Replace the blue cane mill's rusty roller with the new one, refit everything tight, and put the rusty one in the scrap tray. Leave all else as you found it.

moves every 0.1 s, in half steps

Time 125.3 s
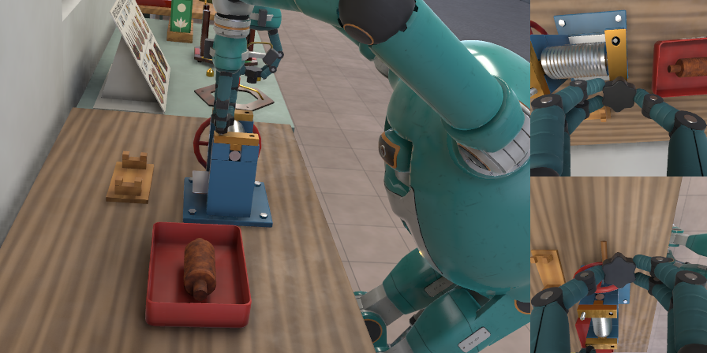C526 R508591565500600500599500515030t500477644i512524646m488523646e532551633 L496596502500600500493500400031t500525645i512477646m488477646e541531443

L500500502500594498500i500516495m500517494
L500498502500614500500t500479492
L500500500500618500500t500478492
L500500500500620500500t500476491i500518495m500518494
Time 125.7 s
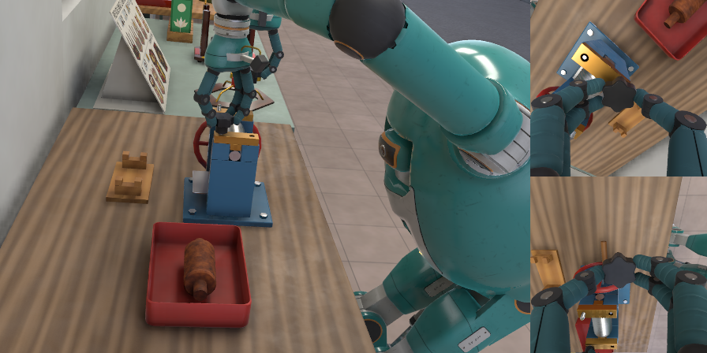C526 R508591565500600500599500515030t500477644i512524646m488523646e532551633 L496596502500600500420500440030t500524645i512477646m488477646e539536441

L500498500498618500500e491518496
L500500500498618500500
L500500500500618500500
L500500500500618500500t500478492i500517494m500518494e491518496
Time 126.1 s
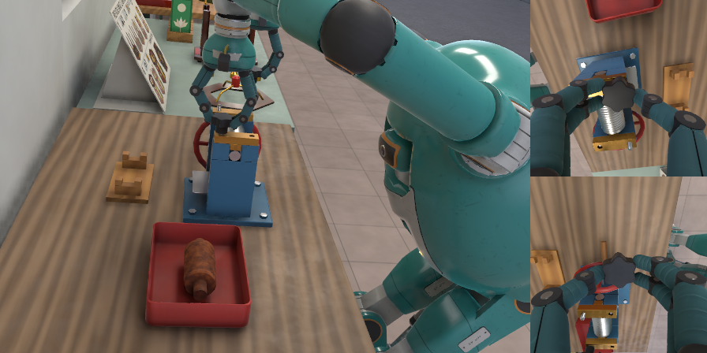C526 R508591565500600500599500515030t500477644i512524646m488523646e532551633 L496596502500600500403500524030t500524645i512477646m488477646e537540440

L500500500498620500500
L500500500498620500500t500479492i500516494m500517494
L498500500500618498500e493518496
L498500500500618498500t500480493i500516495m500516495
